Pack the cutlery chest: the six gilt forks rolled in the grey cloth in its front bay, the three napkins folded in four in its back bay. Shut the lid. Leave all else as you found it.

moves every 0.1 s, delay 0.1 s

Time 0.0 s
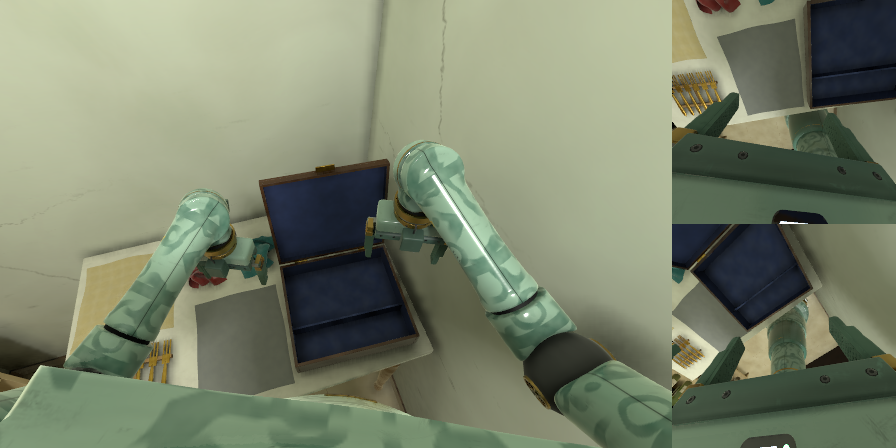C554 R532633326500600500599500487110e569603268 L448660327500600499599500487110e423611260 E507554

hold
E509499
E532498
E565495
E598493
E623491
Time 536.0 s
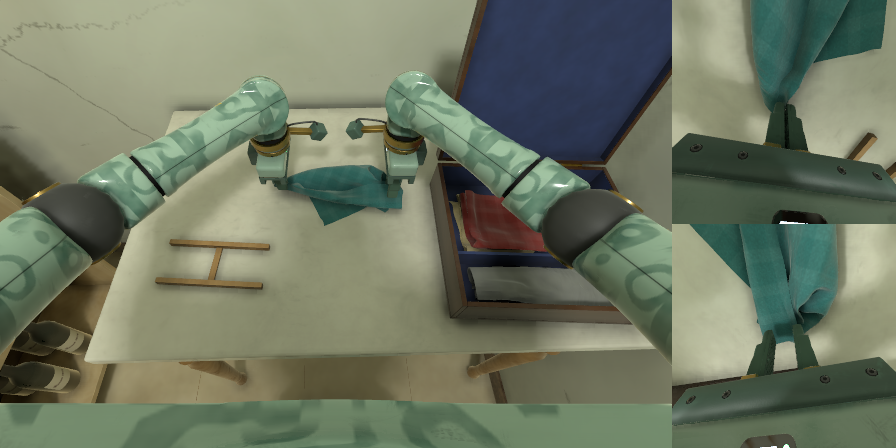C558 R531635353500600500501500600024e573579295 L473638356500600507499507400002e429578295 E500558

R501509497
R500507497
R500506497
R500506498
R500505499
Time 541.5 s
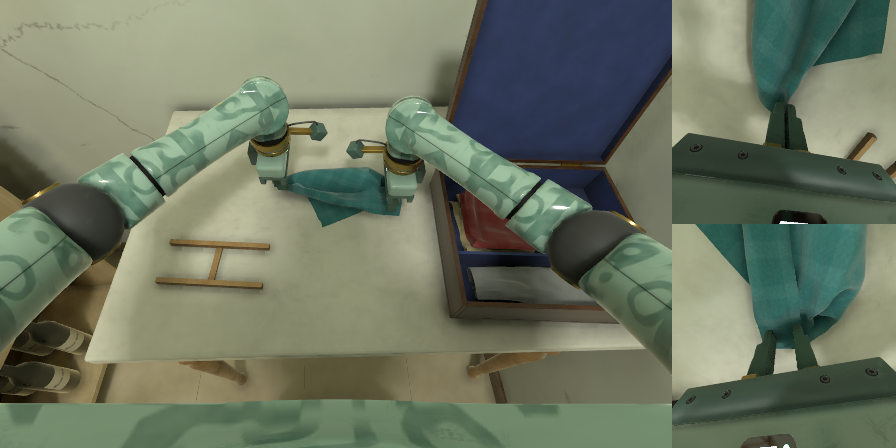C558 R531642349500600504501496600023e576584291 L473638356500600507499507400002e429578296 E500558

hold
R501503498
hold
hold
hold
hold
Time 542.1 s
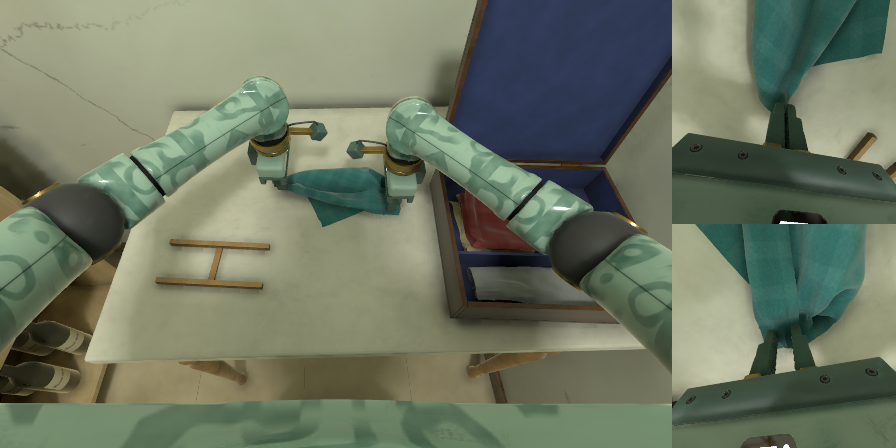C558 R531642349499600505501495600020e577584290 L473638356500600507499507400002e429578296 E500558

hold
R500502497499500499500
R500502495498500499496
R500502495
R501502495499500500496
R501502496
R500502497499500500500
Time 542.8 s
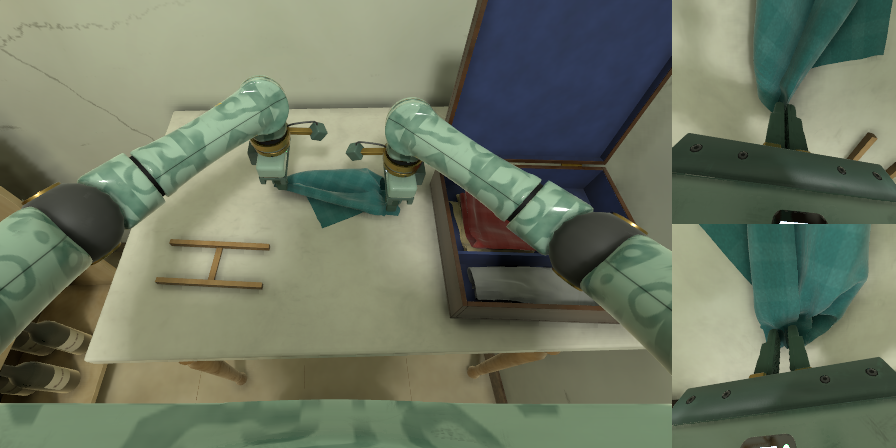C558 R531642348500600504501496600012e577585290 L473638356500600507499507400002e429578296 E500558

hold
R500502498
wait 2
R501496499
R501489499499501500514
R499484499498502500500
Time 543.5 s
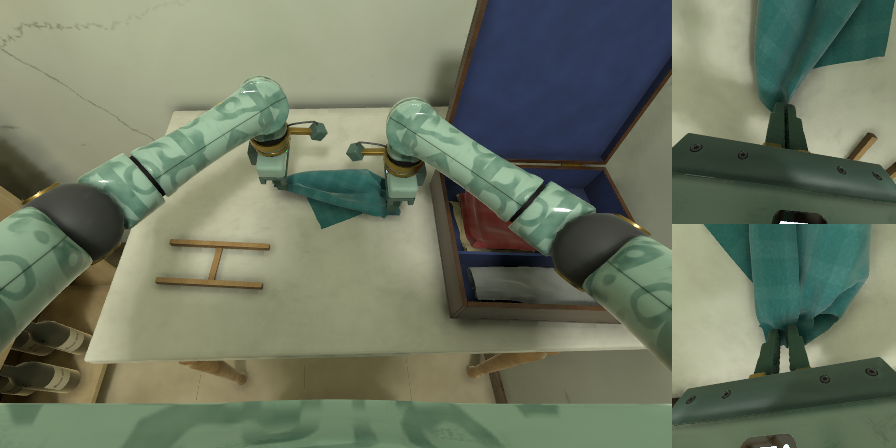C558 R531640347500600503501497600017e578585290 L473638356500600507499507400002e429578295 E500558

R498482498498504500500
R496480497499505500500
R496481497499504500500
R497488498499502500500
R499496499
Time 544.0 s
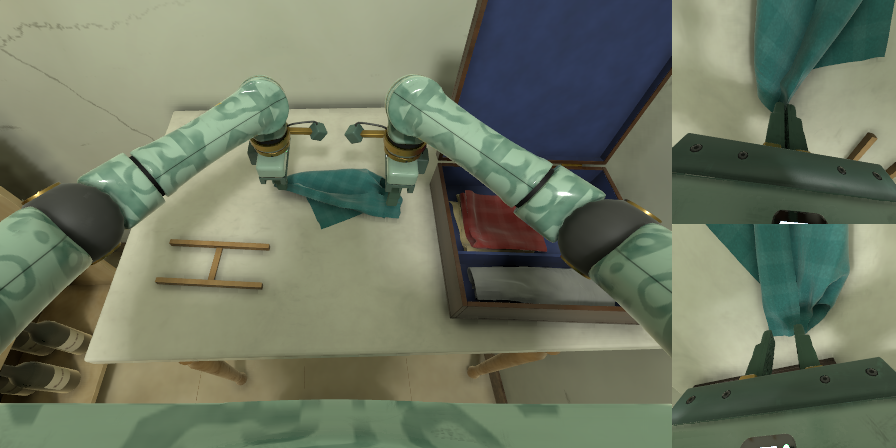C558 R530631346500600501507500600026e579581292 L473638356500600507499507400002e429578296 E500558

hold
hold
R494497497500506500500e495502500 L495495501500496500500
R488494495500511500500 L490490503500492499500
R486493495500513500500 L489489503500490499500
R486494495500513500500 L490489502500489499500
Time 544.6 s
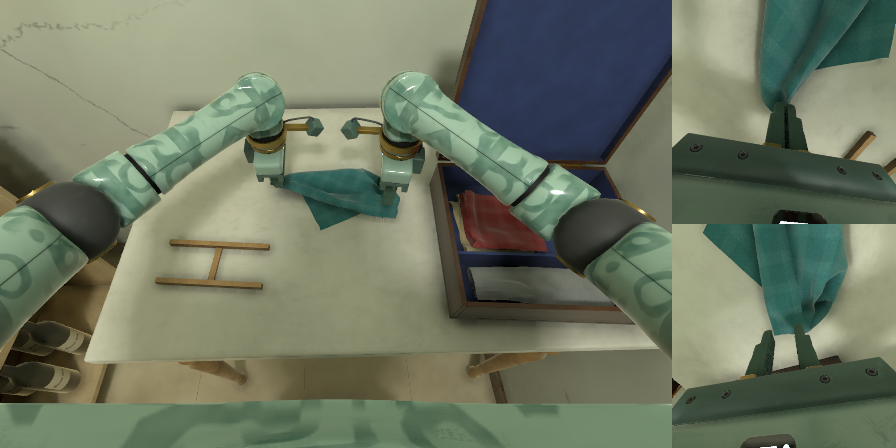C558 R527630345500600500516500599026e577581293 L471636357500600507505507400002e427577296 E500558

R486495495500513500500 L490490503500490500500
R486496495500513500500 L490490503499490499500
R486497496500513500500 L491491502499490499500
R485498496500513500500 L491492501500490499500
R485499495500512500500 L492493501500490500500
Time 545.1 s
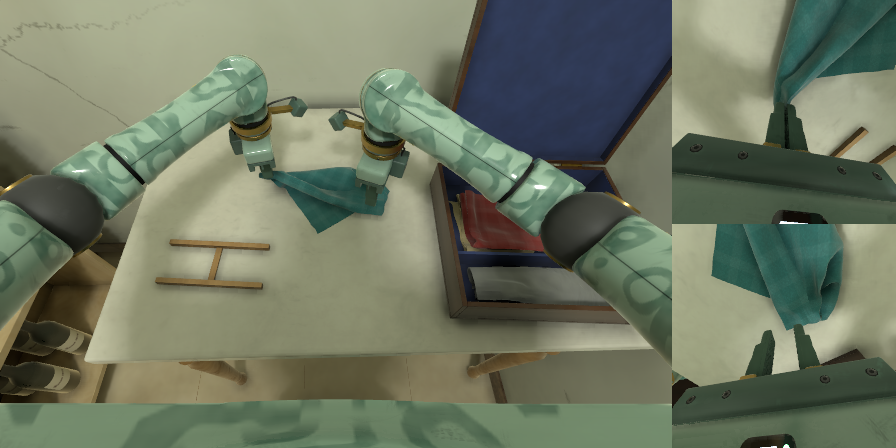C558 R519627343500600500540500592026e573580294 L466631359501600506524506403002e424575296 E500558

R485499495500513500500 L492494501500490500500
R485499496500514500500 L493494501500491499500
R485500496500515500500 L493494501500492499500
R485502496500515500500 L494495501500493500500
R485503496500515500500 L495495501500493500500
